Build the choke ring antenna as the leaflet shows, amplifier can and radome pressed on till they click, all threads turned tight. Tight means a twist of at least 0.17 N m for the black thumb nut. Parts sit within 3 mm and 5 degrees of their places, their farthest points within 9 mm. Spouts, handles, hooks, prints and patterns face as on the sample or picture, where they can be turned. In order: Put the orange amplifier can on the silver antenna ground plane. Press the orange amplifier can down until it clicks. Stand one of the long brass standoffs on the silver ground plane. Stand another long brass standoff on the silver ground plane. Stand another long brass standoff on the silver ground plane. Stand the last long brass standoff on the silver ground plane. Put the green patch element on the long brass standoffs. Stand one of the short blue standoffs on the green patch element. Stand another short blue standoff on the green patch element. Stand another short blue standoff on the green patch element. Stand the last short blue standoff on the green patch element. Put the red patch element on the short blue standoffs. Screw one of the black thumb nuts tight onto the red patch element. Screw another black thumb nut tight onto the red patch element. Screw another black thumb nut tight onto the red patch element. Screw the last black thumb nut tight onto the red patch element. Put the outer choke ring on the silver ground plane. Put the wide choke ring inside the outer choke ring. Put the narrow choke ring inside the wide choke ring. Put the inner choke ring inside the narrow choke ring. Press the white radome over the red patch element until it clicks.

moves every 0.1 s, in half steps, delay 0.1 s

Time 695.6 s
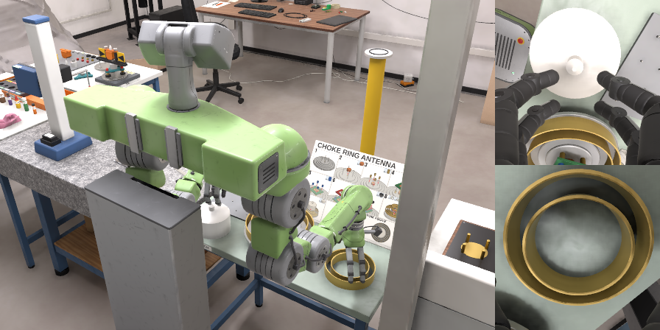C530 R575773559500600500503500400126t518405632i518597633m482595633r482404633e530706497 L464749622500600500523500597038t519527647i518473647m482473647r482528647e439709553

R500520498t500498499m500501499r500499499
Lt500499500
Lt500499500i500501500m500501500r500499500
Lr500499500
Rt500503502i500498501m500499500r500501501 Lt500499500i500501500m500502500r500498500
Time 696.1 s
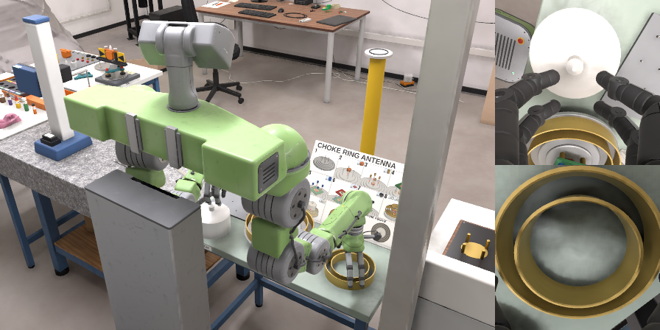C530 R575777559500600500503500400126t518405632i518595633m482595633r482405633e530707497 L464749622500600500523500597036t519526646i518474647m482474647r482526647e439709553

Rt500506505i500495504m500495503r500505503 Lm500501500
Ri500495504
Rt500505504i500495503m500495503
Rt500506504m500495504r500505503
Rt500506504i500493505m500495504r500505504
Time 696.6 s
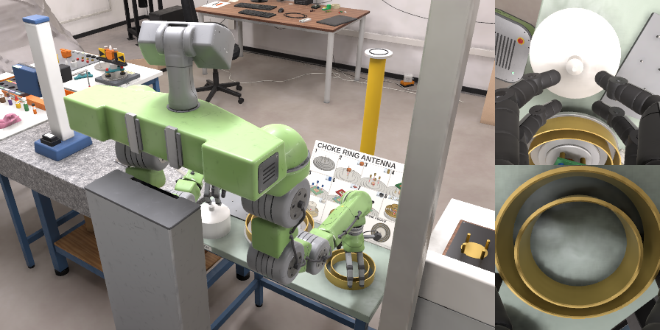C530 R575777559500600500503500400126t518411637i518590637m482590636r482409636e530707497 L464749622500600500523500597035t519525646i518475647m482475647r482525647e439709553

Rt500501500i500499500m500495503
Rt500499499m500500499r500504503
Rt500505502i500493503m500493503r500505502
Rt500511506i500486507m500486507r500513506
R499498498t500516507i500478510m500477510r500520508
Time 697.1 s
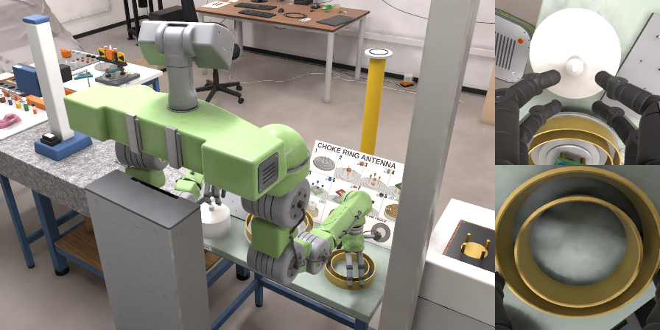C530 R575777559500600500503500400126t518413638i518589637m482588637r482413639e530707497 L464749622500600500523500597035t519525646i518475647m482475647r482525647e439709553

R499486498i500478510m500477510r500520508
R498470500
R495442505m500479509
R488418509
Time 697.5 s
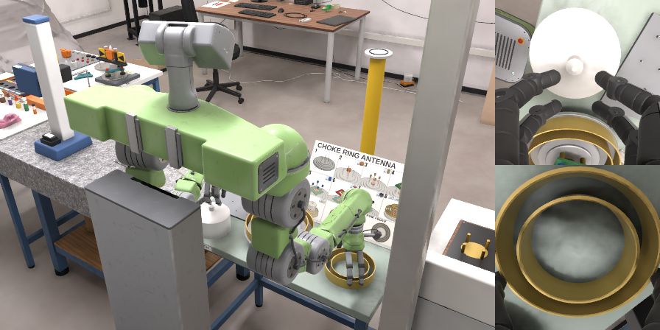C530 R575775559500600500503500400126t519415640i518587639m482586639r482414639e530707497 L464749622500600500523500597035t519525646i518475647m482475647r482525647e439709553

R473408520
R455408533
R442418546
R434430554
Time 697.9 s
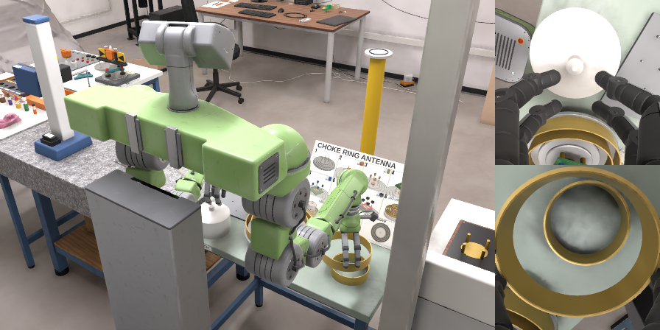C530 R571760562500600500503500400126t519415640i518587639m482586639r482414639e528702498 L464749622500600500523500597035t519525646i518475647m482475647r482525647e439709553

R426446561
R421458564
R417468567
R415476566
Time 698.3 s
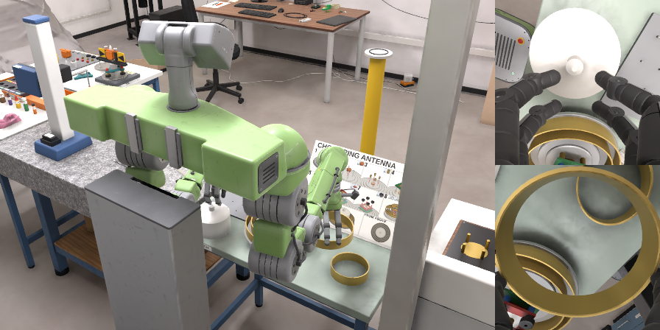C530 R556746576501600500503500400126t519415640i518587639m482586639r482414639e525696506 L464749622500600500523500597035t519525646i518475647m482475647r482525647e439709553

R415486566
R415492566t499515506i500479508
R417500567
R417502567
